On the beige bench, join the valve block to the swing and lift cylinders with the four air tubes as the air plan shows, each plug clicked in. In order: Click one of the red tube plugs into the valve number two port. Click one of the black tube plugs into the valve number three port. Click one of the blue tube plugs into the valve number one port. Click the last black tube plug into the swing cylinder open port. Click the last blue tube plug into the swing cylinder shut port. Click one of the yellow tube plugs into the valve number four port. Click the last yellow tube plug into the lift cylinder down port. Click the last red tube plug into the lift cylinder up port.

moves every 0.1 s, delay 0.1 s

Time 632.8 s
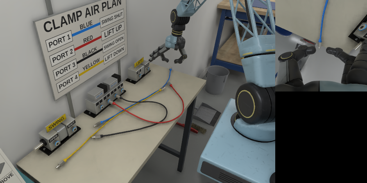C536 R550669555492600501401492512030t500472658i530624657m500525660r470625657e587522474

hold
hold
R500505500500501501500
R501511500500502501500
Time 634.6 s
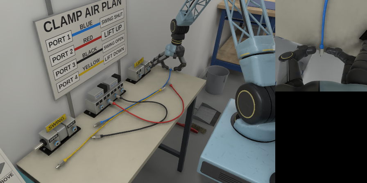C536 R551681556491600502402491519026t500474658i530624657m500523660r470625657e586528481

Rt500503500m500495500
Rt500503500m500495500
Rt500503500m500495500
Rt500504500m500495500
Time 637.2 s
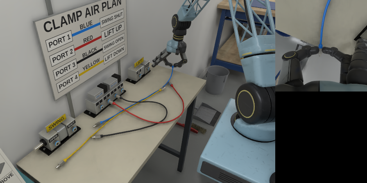C536 R553673553493600502401492510007t500482658i530614666m500512660r470614666e588522474

R503467484503459491500t500509495i500496503m500484490r500500499
R499468480504457491500t500510495i500495503m500483489r500501499
R495470476504456491500i500495503m500482489
R489475471503459491500
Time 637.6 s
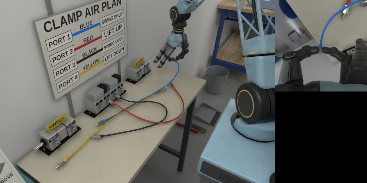C536 R554659546501600506411504455007t500482658i530612667m500512661r470610669e591514464

R482480464503464491500t500511494i500495503m500481487r500503498
R473488457502474494500i500494503m500480487
R465496452501488497500
R461503451t500512493i500495503m500479486r500501499
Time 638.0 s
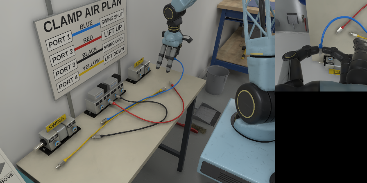C536 R547651532507599513446515417007t500482658i530606671m500512661r470611669e590506450

R459506450
R459507450t500513492i500497502m500478484r500498501
R459507450
R458507450t500514492i500497501m500476483
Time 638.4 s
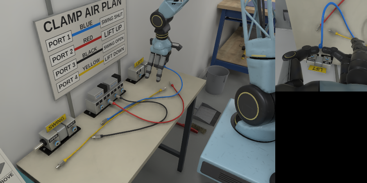C536 R531653511508599514447516417007t500482658i530601674m500512661r470608670e582503442

R459506450499500501500
R459507450t500515491i500496501m500475482r500503498
R459507450
R459507450
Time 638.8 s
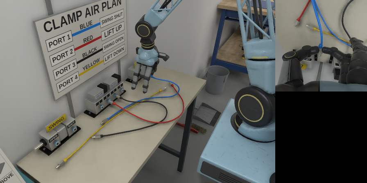C536 R513656491508599514447516417006t500482658i530597675m500512661r470605672e574503437

R459507450
R459507450
R459507450t500515492i500499501
R459508450
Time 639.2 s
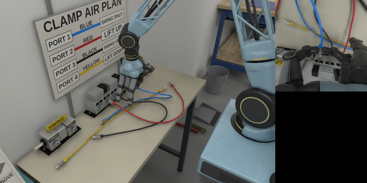C536 R496659470508599514447516417006t500482658i530595675m500512661r470605672e564505433

R460510450
R463513455
R469517464
R474519478
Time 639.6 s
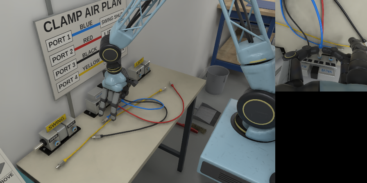C536 R479663450509599514447516417006t500483658i530595676m500512661r470605672e551509430

R479521492
R485518501
R490512505
R494506504
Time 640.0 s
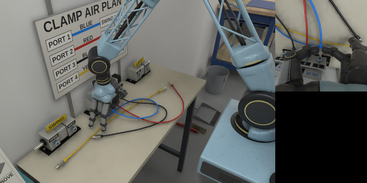C536 R470671445509599513447516417006t500483658i530594676m500512661r470605672e540515431

Re500502505
R500500500500499501500
hold
hold
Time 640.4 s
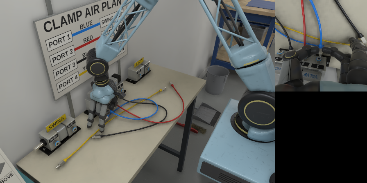C536 R469673446508599513448515416006t500483658i530594676m500512661r470605672e539517433

hold
hold
hold
hold
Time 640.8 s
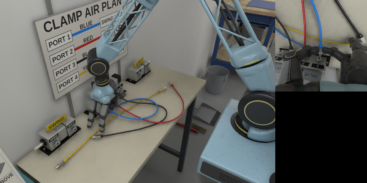C536 R469672446508599513448515416006t500483658i530594676m500512661r470605672e539517433

hold
R498500502499501500500
R496500504498501499500
R495500506498501499500
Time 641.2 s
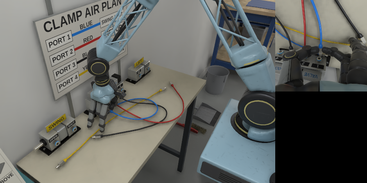C536 R468672446508599513448515416006t500483658i530594676m500512661r470605672e539517433

R496500505498501500500
R497500503
R497501503499500500500t500514492m500474481
R496502502
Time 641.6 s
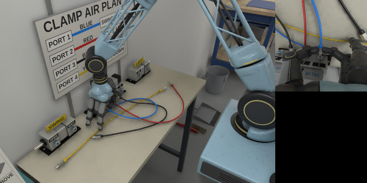C536 R467672448508599510446513417006t500483658i530594676m500512661r470605672e539518436

R497502502
R496501502
R496499503
hold
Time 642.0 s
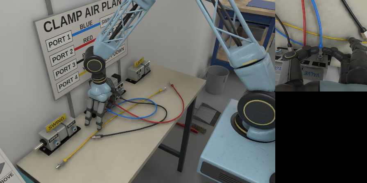C536 R465673448509599510447513416006t500483658i530594676m500512661r470605672e538519437

hold
hold
hold
R497499502
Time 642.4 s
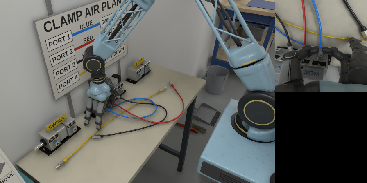C536 R465673449509599510447513416006t500483658i530594676m500512661r470605672e538520437

R495499504
R493499505
R493499505
R492499505
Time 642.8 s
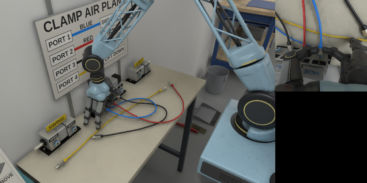C536 R464673449509599510447513416006t500483658i530594676m500512661r470605672e537520438

R492500506
hold
R495499504t500515491m500476484
R497499502
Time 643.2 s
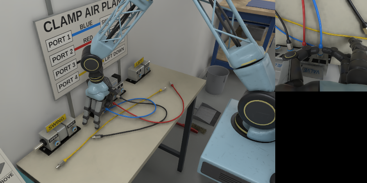C536 R463673450509599510447513416006t500483658i530594676m500512661r470605672e536521438

R500499501
R502499499
R503500498
hold
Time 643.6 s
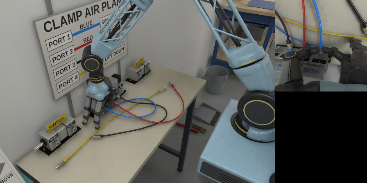C536 R463673450508599510447513416006t500483658i530594676m500512661r470605672e537520438

hold
R501499500t500508495m500487492r500501499
R500499500t500500499m500499500r500501500
Rt500499500m500501500
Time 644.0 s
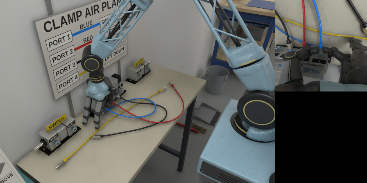C536 R463673450508599510447513416006t500483658i530594676m500512661r470604673e537520438

Rt500499500r500502499
Rt500499500m500501500
Rt500498500i500502499m500502500
Rt500494500i500504498m500506500r500502499
R500500501t500491500i500515492m500510499r500510493
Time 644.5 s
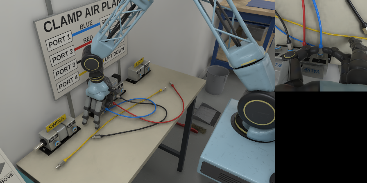C536 R463673450508599510447513416010t500481658i530595676m500514661r470606672e537520438

Rt500490500i500520488m500511499r500513491
Rt500494500i500520488r500509493
Ri500516488m500504500r500506496
Ri500511492r500505496
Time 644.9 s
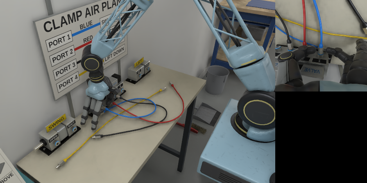C536 R463673450508599510447513416030t500472658i530616664m500525660r470615665e537520438

R500499499
R501493498i500504497r500508493
R503486495500499500500
R506478488500495500500
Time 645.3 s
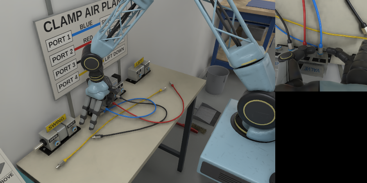C536 R463671450508599510447513416031t500472658i530624657m500526660r470621660e538520437

R507476479499489500500r500504496
R505481470497481501500t500501500
R502489464496475501500
R497495461495471501500r500504496
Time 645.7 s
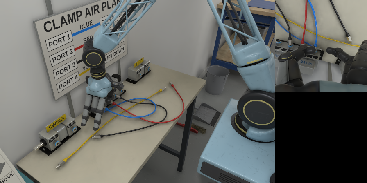C536 R465663440505599509465510407031t500472658i530625657m500526660r470622660e544514434

R493499458495470501500
R492503460495471501500
R493507462495474501500
R495512469496480501500
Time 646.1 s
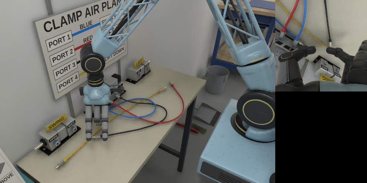C536 R462663423501600504506504400030t500472658i530625657m500526660r470622660e545514434

R496515476497486501500
R498513484498492501500
R499509491
hold
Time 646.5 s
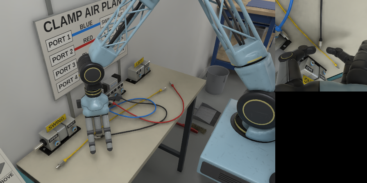C536 R461668414500600500524500403030t500472658i530625657m500526660r470622660e541517436

hold
R500500500
hold
R500501500
R500506501
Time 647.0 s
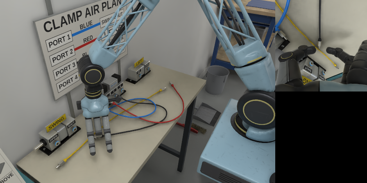C536 R461669413499600500524500403030t500472658i530625657m500526660r470622660e540517436

R501512502500499499500
R501519502500498499500
R500522502
R500520501500499500500
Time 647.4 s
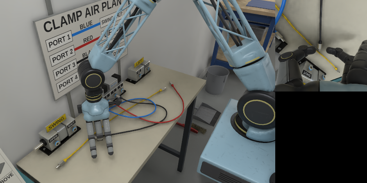C536 R461675414500600500526500403030t500472658i530625657m500526660r470622660e537520437

R500517501
R500511500
R500507499
hold
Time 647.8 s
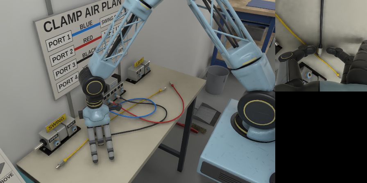C536 R461681414501600500526500403030t500472658i530625657m500526660r470622660e532524438

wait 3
Rt500502500m500498500r500503497
Rt500505500m500495500
hold
Rt500504500m500495500
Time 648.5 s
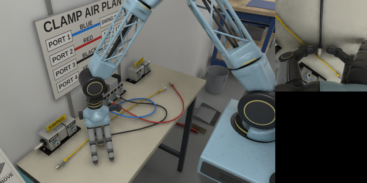C536 R461681414500600500526500403027t500474658i530625657m500524660r470621660e532524438

Rt500503500m500495500
Rt500503500m500495500
Rt500503500m500495500
Rt500504500m500495500
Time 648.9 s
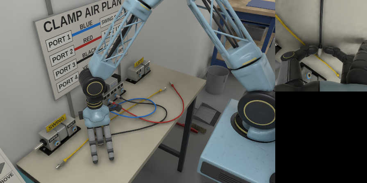C536 R461681414500600500526500403017t500478658i530625657m500518660r470621660e532524438

Rt500504500m500495500
Rt500504500m500495500
Rt500500499m500499499
Rt500502498i500498501m500495497r500502498
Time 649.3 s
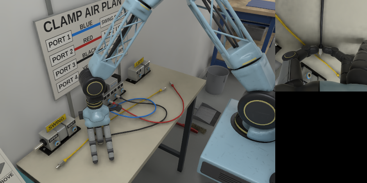C536 R461681414500600500526500403010t500481659i530625657m500514661r470621660e532524438

Rt500504497i500497502m500493496r500501499
Ri500497502m500494498r500500499
Ri500495504r500501499
Rm500495498
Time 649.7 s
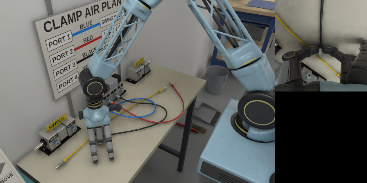C536 R461681414500600500526500403007t500481658i530621659m500512660r470618663e532524438

Rt500504498i500496504m500494497r500502498
R500500501t500505498i500495504m500493497
R500499501
Rt500506498i500497502m500491496r500502498
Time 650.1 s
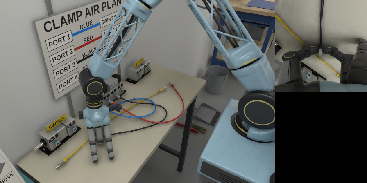C536 R461681414500600500526500403007t500482658i530616664m500512660r470616665e532524438

Rt500506497i500497502m500490495r500502498
hold
Rt500507496i500496503m500488493r500502498
hold
R500499500t500508496i500495503m500487493r500502498
R500495500t500509495i500496502m500486492r500502498
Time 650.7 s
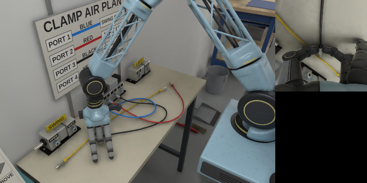C536 R461681414501600500526499403007t500482658i530613666m500512660r470613667e532524438

R500489500
R499479498500501500500t500510495i500497502m500485491r500503497
R497471496499504500500
R491466491497512501500t500511494i500496502m500483490r500504497
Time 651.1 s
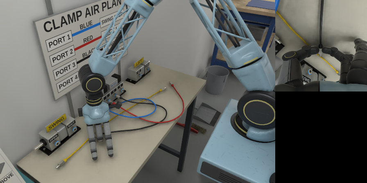C536 R461676414500600500526500403007t500482658i530609669m500512660r470610669e535522437

R484467483496521501500
R476475473494528500500i500497502m500482489r500504497
R470486465493532500500t500512493i500498502m500481488
R467496462492533501500
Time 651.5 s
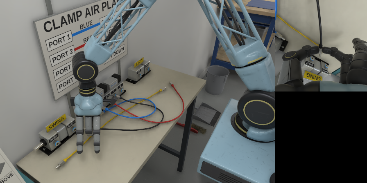C536 R454663407498600494499494400006t500482658i530605671m500512661r470609670e539517433

R467503462492532501500i500497502m500480487r500503498
R471511468494527501500
R475517477495520501500t500513492i500498501m500478486r500502498
R480520489497511502500
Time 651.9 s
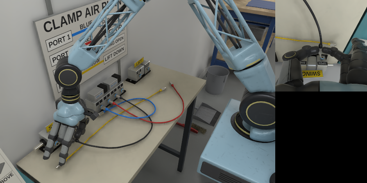C536 R441664392494599487455485412006t500482658i530603673m500512660r470610669e530521426

R483520500t500514492i500497501m500477485r500499500
R488515504500500501500
R493509505t500515491i500496502m500476483r500503498
R497504504i500496502
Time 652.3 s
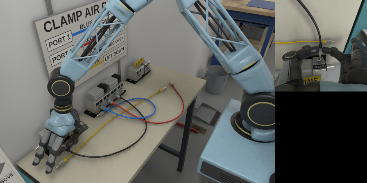C536 R433672390491599485447483417006t500482658i530600674m500512661r470604673e523527425

R499501502
hold
hold
R498499502
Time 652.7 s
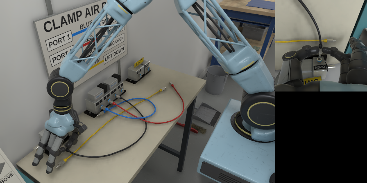C536 R432673390491598485447483417006t500482658i530596676m500512661r470605672e522528425

R496499504499499499500
R495499505
R495499505499500499500
R496500503
